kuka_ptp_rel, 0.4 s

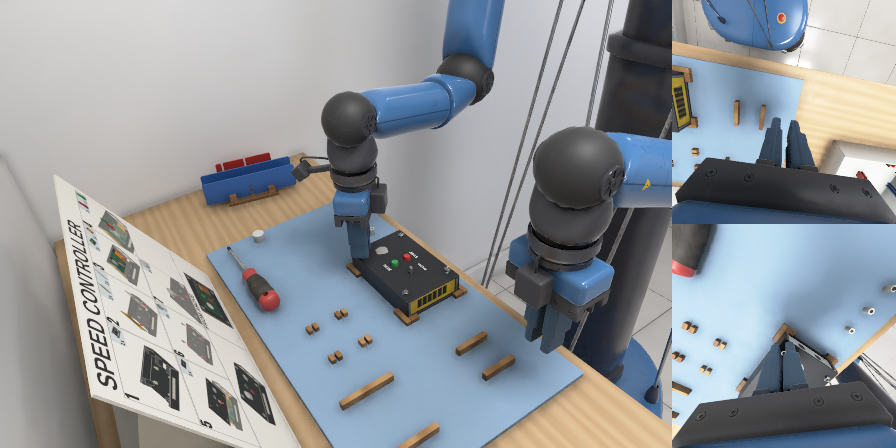R joints -18 5 100 0 -105 -118, 446 -100 60, 0 0 -100, -70 -72 0, 7. L joints -1 -5 118 0 -113 0, 391 213 95, 0 0 -100, 1 100 0, 12. Torso joints 730. Camera 773 460 566, -37 -73 -57, -85 52 -10

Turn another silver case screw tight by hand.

R: PTP_REL {A1 0.07, A2 -0.05, A3 0.03, A4 0.03, A5 -0.05, A6 47.42}
R: GRIP(4.6)
